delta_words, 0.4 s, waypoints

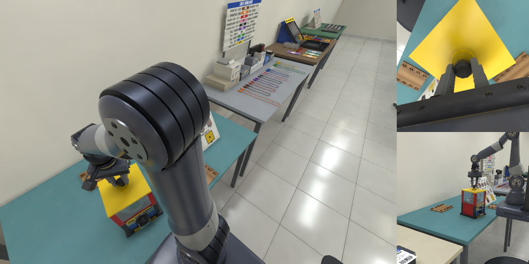R -281 533 290, 0 100 0, -98 0 -21, 30. Base. Camera 1560, 0 70 72, 100 0 0

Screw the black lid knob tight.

R up 1 cw 51 tipleft 1 close 8 B500500500
